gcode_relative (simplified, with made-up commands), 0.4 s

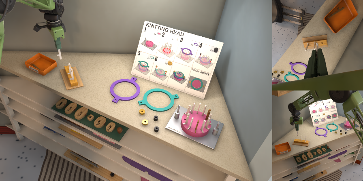R 936 -136 189, 0 0 -100, 88 47 0, 4. Camera -188 -436 1004, 71 -6 -70, -4 -100 5

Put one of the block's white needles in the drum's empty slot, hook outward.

G91 G1 X-13.1 Y-85.7 Z0.0 A0.0 B0.0 C-5.3 S0.0
